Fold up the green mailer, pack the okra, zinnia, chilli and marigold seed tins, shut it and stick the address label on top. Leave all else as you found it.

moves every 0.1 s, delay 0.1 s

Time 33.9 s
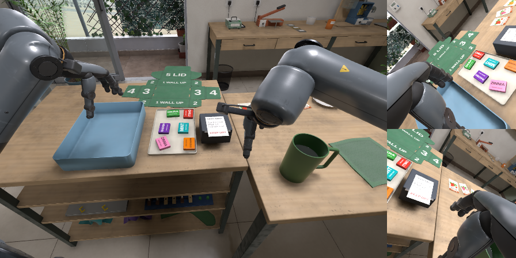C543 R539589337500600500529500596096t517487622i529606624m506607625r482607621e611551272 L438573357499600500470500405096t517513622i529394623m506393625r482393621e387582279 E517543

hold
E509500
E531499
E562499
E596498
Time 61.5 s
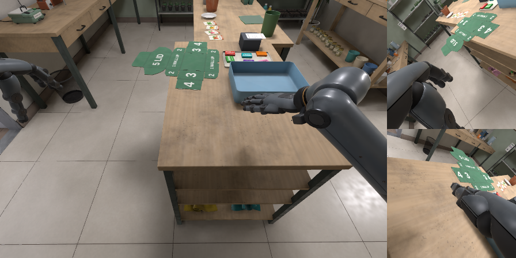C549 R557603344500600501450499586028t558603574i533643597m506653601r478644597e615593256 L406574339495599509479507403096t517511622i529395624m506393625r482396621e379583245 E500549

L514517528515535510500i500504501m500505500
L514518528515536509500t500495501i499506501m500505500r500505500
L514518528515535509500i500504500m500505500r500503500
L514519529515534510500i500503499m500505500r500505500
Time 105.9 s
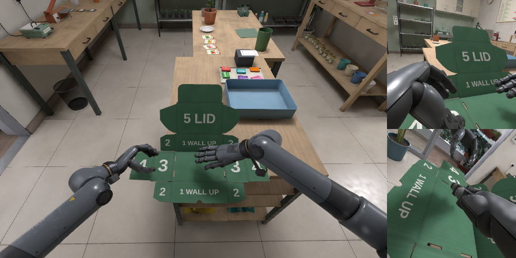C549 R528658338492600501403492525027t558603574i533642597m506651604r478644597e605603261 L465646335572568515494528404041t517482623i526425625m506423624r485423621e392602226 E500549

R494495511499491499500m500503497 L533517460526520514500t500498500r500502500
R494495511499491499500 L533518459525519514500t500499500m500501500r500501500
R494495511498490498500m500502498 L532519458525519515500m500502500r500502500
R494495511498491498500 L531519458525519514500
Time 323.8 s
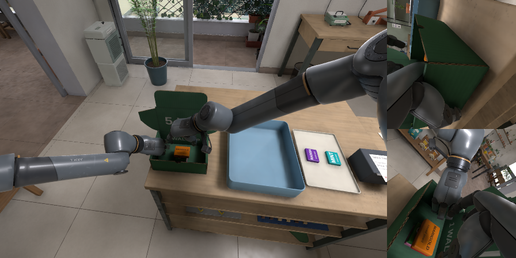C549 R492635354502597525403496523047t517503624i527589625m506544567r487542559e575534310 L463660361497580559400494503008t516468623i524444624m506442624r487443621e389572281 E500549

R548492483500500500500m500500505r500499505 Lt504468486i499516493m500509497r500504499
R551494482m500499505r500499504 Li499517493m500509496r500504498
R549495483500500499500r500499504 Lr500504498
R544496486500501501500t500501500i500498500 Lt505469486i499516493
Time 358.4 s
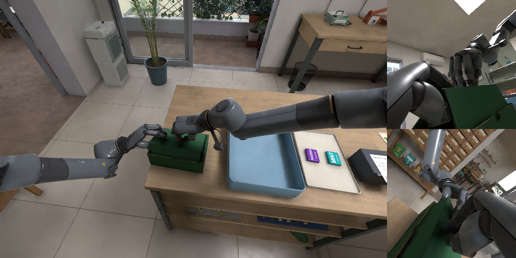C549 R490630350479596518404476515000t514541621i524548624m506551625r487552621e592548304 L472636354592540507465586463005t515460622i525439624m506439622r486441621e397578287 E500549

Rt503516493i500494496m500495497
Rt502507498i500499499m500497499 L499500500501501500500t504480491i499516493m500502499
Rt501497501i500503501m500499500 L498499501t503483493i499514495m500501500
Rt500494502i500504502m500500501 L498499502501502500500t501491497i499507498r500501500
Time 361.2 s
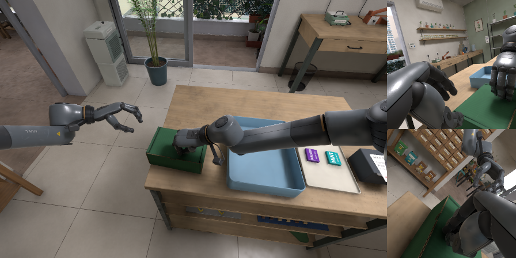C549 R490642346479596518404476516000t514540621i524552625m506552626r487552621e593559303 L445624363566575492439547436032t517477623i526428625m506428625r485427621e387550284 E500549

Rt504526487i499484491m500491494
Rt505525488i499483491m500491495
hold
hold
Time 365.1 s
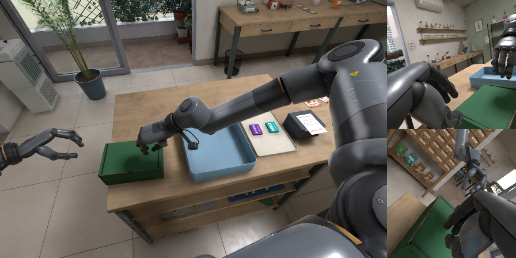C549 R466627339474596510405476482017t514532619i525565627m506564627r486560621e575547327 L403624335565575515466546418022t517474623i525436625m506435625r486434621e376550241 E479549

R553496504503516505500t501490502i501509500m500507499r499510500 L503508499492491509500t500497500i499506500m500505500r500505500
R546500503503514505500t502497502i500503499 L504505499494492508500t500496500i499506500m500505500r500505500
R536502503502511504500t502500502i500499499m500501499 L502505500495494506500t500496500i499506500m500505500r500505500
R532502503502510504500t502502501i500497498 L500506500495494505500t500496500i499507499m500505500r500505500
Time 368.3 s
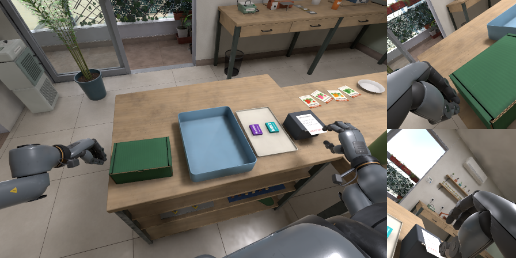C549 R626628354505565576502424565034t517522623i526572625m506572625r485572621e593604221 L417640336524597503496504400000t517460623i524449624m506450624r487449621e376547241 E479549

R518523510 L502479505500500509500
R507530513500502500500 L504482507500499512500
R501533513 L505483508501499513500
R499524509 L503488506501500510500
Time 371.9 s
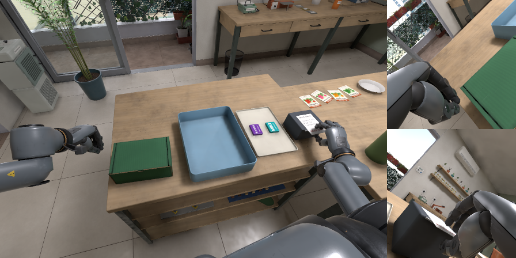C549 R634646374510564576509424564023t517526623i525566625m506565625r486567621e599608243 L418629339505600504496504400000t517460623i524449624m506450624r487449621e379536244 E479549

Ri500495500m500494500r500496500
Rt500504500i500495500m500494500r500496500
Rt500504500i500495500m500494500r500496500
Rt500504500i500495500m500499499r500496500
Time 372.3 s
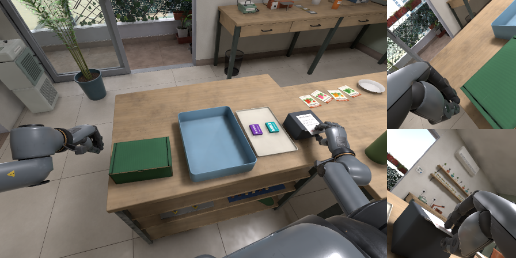C549 R634646374510564576509423564012t517531623i525560625m506559626r486562621e599608243 L418629339505600504496504400000t517460623i524449624m506450624r487449621e379536244 E479549

Rt500504500i500495500m500500499r500496500
Rt500504500i500495500r500496500
Rt500504500i500499500r500496500 L500500500i500502500
Rt500504500i500500499r500496500
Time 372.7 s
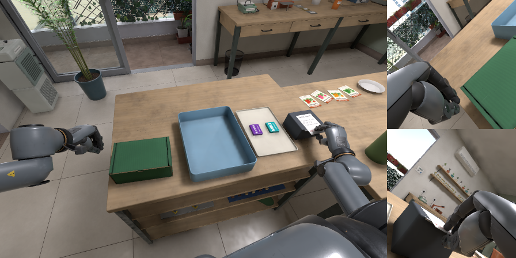C549 R634646374510564576509423564006t517535624i524557626m506559625r487557621e599608243 L418629339505600504496504400000t517460623i524448625m506450624r487449621e379536244 E479549

Rt500505500r500495500
Rt500506500 Li500502499
Rt500504498i500496499m500498499r500499500
Rt500507497i500495499m500497499r500498499
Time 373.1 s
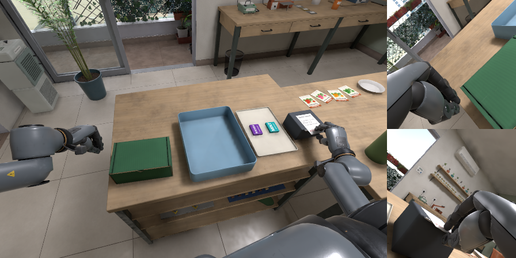C549 R634646374510564576509423564006t517536625i524558625m506559625r487555622e599608243 L418629339505600504496504400000t517460623i524449625m506450624r487449621e379536244 E479549

hold
Rt500507498i500495499
hold
Li500503499
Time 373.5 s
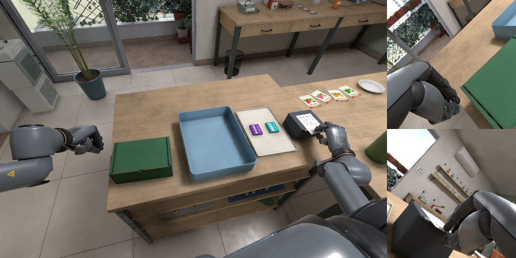C549 R634645374510564576509423564004t517537624i524556625m506558624r487554621e599608243 L418629339505600504496504400000t517460623i524448625m506450624r487449621e379536244 E479549

Rt501508497
Rt501509497i500495498m500497499
R501497499t501510497
R501493498
R501489495t501511497i500494498m500497499r500498499
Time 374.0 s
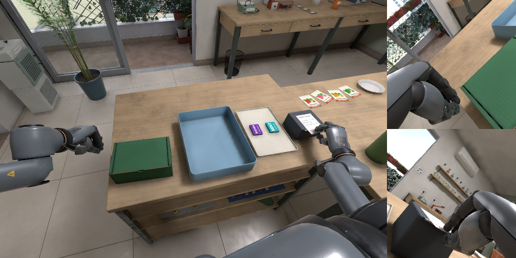C549 R634644373510564576508423564001t517538623i524555624m506557624r487555621e599608242 L418629339505600504496504400000t517460623i524449625m506450624r487449621e379536244 E479549

R502484493t501511497i500494498r500496499
R502477492t502510496i499493497m500497498r500498499
R502472492t502510496i499491497m500496498
R502469492t502510496r500499500
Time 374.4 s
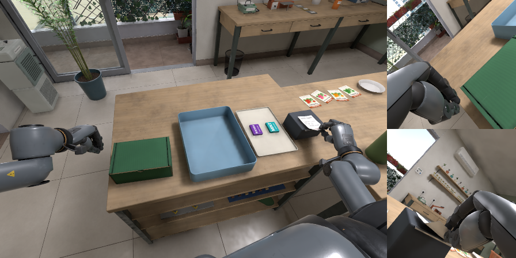C549 R635638371510564576509424564000t517542622i524554624m506556624r487552620e599606238 L418629339505600504496504400000t517460623i524449625m506450624r487449621e379536244 E479549

R502468491
R502467491t502511496
R502469491 Li500502499
R501481495
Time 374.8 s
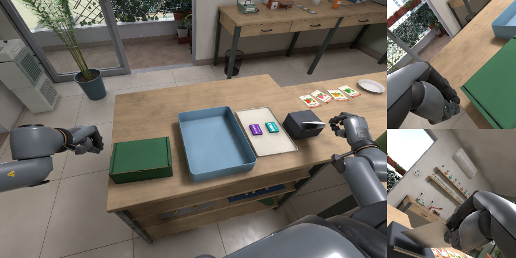C549 R635625367510565576509424564000t517542622i524553624m506556624r487551620e600603232 L418629339505600504496504400000t517460623i524449625m506450624r487449621e379536244 E479549

R500494499
hold
R500500500
R497499499500499500500
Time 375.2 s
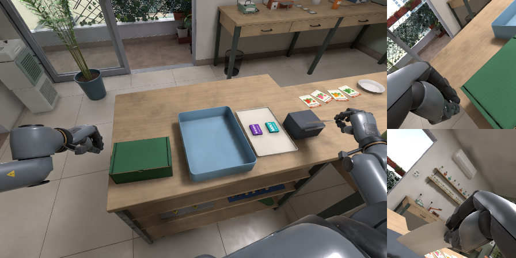C549 R636620366510565576509424564000t517542622i524553624m506556624r487551620e601602231 L418629339505600504496504400000t517460623i524448624m506450624r487449621e379536244 E479549

R479496497500495500500
R460493496501490500500 L500499500500499500500
R451492495501488500500 L501499500
R450492495500487501500
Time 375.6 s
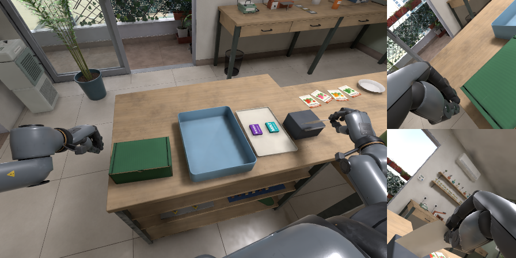C549 R627618365505564577504423564000t517542622i524553624m506556624r487551620e602600228 L418629339505600504496504400000t517460623i524448624m506450624r487449621e379536244 E479549

R450493495500487501500
R450493495501487500500r500499500 L501499500500499500500
R450493495501487500500
R449494495500487501500 L501499499
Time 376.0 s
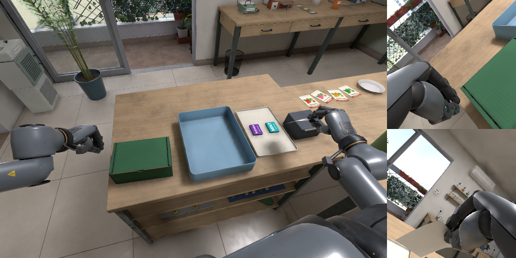C549 R605615363490564576492423563000t517542622i524553624m506556624r487551620e605594223 L418628339505600504497504400000t517460623i524448624m506450624r487449621e379536244 E479549

R448496495500487501500
R446497494500486500500
R446498495501485500500
R445499495501485501500
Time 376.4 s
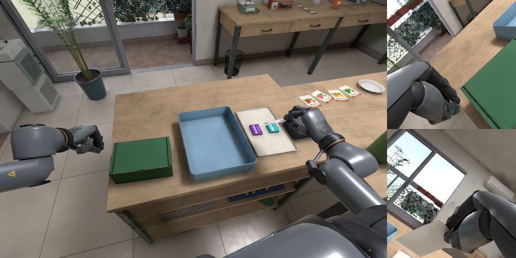C549 R581613360475564573481423560000t517542622i524553624m506556624r487550620e608590224 L418628339505600504498504400000t517460623i524448624m506450624r487449621e379536244 E479549

R444499495500486501500
R445499495500486501500t503510497r500499500
R445499495500486500500
R445499496501486500500
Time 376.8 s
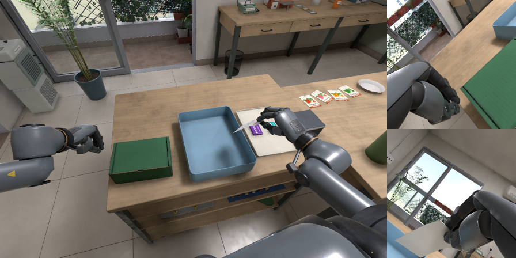C549 R554613357458563566468422554000t517541623i524553624m506555624r487550620e612589232 L418628339505600504498504400000t517460623i524448624m506450624r487449621e379536244 E479549

R445500496501486501500
R445500495500485501500
R444499495500485500500
R444499496500486500500
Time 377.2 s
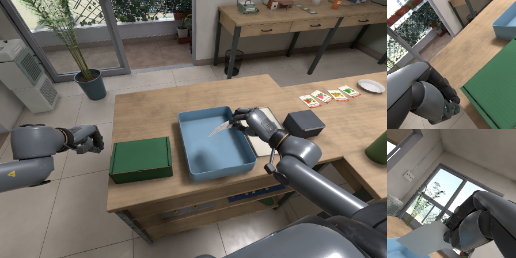C549 R533613355447562558459421546000t517541623i524553624m506555624r487549620e613591241 L418628339505600504498504400000t517460623i524448624m506450624r487449621e379536244 E479549

R445499496500486500500
R445499495500486500500
R444500496501486501500
R444501496501486501500
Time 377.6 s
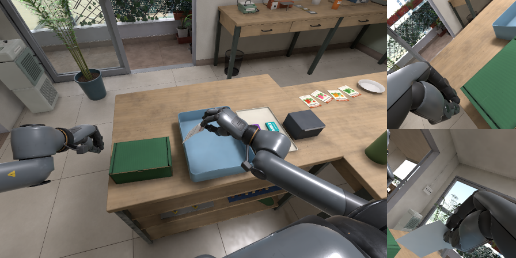C549 R505613352435562544450421535000t517541623i524553624m506555624r487549620e610597263 L418628339505600504498504400000t517460623i524448624m506450624r487449621e379536244 E479549

R445503496500486500500
R445505496500486500500
R445506496500486500500i499491496m500496498
R446507496500486500500
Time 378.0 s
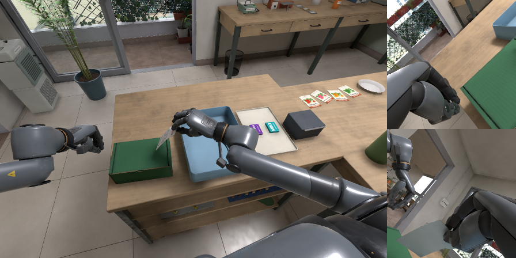C549 R484614350428561532445421525000t517541623i524553624m506555624r487549620e604598278 L418628339505600504498504400000t517460623i524448624m506450624r487449621e379536244 E479549

R448508496500486501500e472488554
R452511497500487501500e470485551
R467519498500492500500e475493533
R484527499e483503513 L500500500
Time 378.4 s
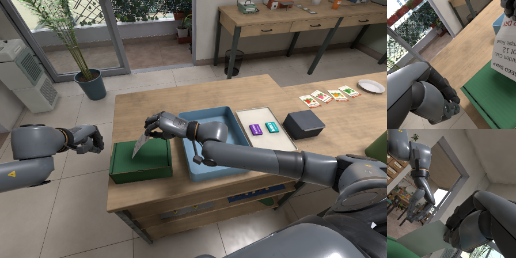C549 R462618348422560517441420513000t517541623i524553624m506555624r487549620e592595300 L418628339505600504498504400000t517460623i524448624m506450624r487449621e379536244 E479549

R500530500
R510529502
R512528502
R510525502
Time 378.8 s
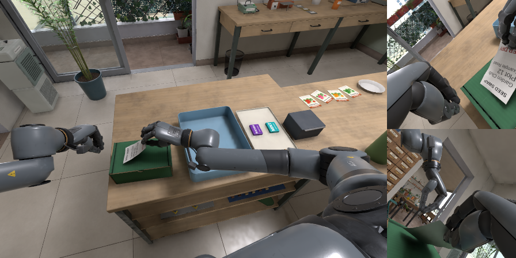C549 R460630348422560515441420512000t517541623i524553624m506555624r487549620e588595303 L418628339505600504498504400000t517460623i524448624m506450624r487449621e379536244 E479549

R506515501
R502505500
hold
hold
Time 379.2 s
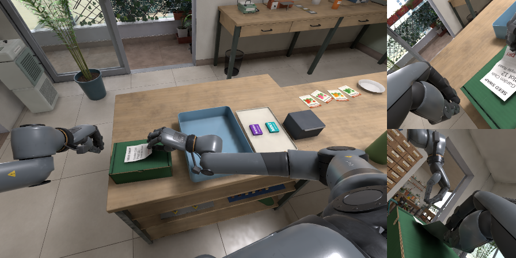C549 R463637348422560515441420512000t517541623i524553624m506555623r487549620e588595303 L418628339505600504498504400000t517460623i524448624m506450624r487449621e379536244 E479549

hold
hold
hold
hold
R500501500
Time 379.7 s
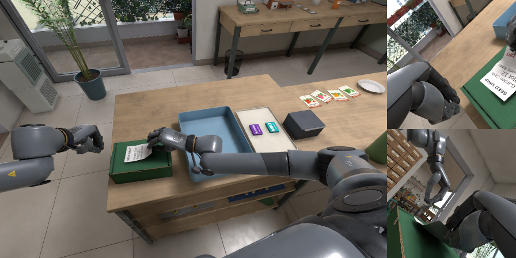C549 R463637348422560515441420512000t517541623i524553624m506555623r487549620e588596303 L418628339505600504498504400000t517460623i524448624m506450624r487449621e379536244 E479549

hold
hold
L499500499
Rt501510497m500496499r500498499 L512502501
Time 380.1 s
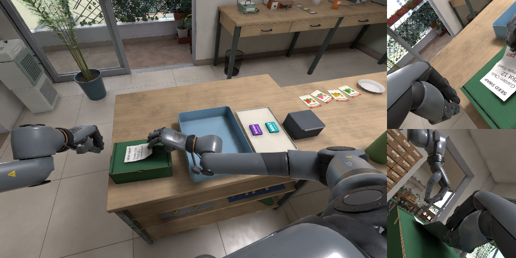C549 R463637348422560515441420512000t517541623i524553624m506555623r487549620e588596303 L418628339505600504498504400000t517460623i524448624m506450624r487449621e379536244 E479549

L534506505
L550509508e511512531
L554511509
L544514507
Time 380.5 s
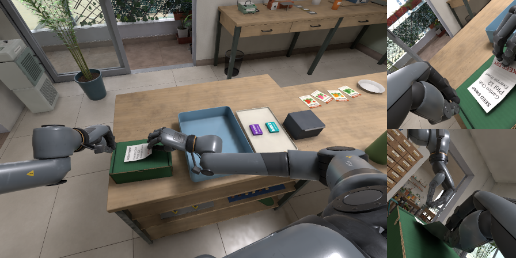C549 R463637348422560515441420512000t517541623i524553624m506555624r487549620e588596303 L433631341505600504497504400000t517460623i524448624m506450624r487449621e383541255 E479549

L528519504
L514520502500500499500
L504518501
L501516500
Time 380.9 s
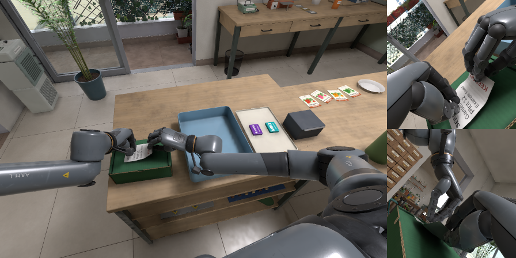C549 R463637348422560515441420512000t517541623i524553624m506555624r487549620e588596303 L444638343505600504498504400000t517460623i524448624m506450624r487449621e385547261 E479549

L501515500e502510504
Rt503513495m500496498r500499500 L500513499
Ri500495498 L499512497t501491497i500504499m500501499
Lt503479492i499510496m500504498
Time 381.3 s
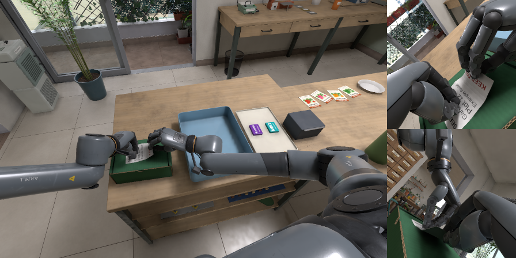C549 R463637349422560516441420512000t516539624i524550623m506555624r487549620e588596304 L444642344505600505497505400000t516460623i524450624m506451624r487449621e386550262 E479549

L499512498t505469485i499517492m500508496
Lt505469485m500508496
hold
Lt506471485
